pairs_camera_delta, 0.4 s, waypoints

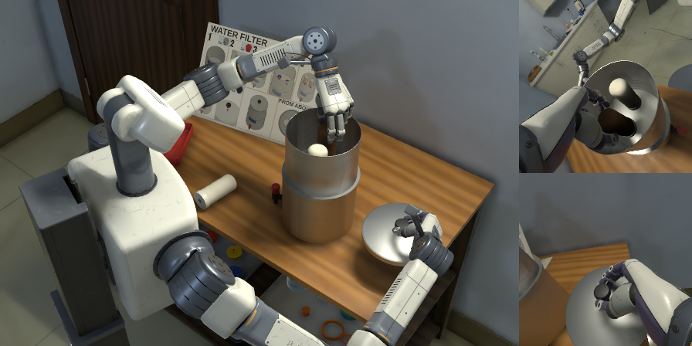R 354 130 1644, -46 6 89, 79 -43 43, 27, tips 15 26 124, 24 68 125, 7 67 125, -10 43 56, -22 41 51. L 171 -109 1680, 2 72 69, -34 -64 69, 55, tips 15 -12 125, 24 -81 126, 6 -82 125, -10 -40 63, -22 -40 57. Camera 1370, -2 -72 -69

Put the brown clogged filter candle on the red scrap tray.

R: position x=-1 y=-1 z=-1 rotation rx=+0.0 ry=+0.0 rz=+0.0 grip=-15 thumb thumb_x=+4 thumb_y=+23 thumb_z=-7 index index_x=-2 index_y=-15 index_z=-5 middle middle_x=+0 middle_y=-8 middle_z=-3 ring ring_x=+0 ring_y=-1 ring_z=+0 little little_x=+0 little_y=+0 little_z=+0 | L: position x=-1 y=+0 z=+0 rotation rx=+0.0 ry=+0.3 rz=+0.3 grip=-4 thumb thumb_x=+0 thumb_y=-5 thumb_z=+0 index index_x=+0 index_y=+6 index_z=+0 middle middle_x=+0 middle_y=+6 middle_z=+0 ring ring_x=+0 ring_y=+0 ring_z=+3 little little_x=+0 little_y=+0 little_z=+2
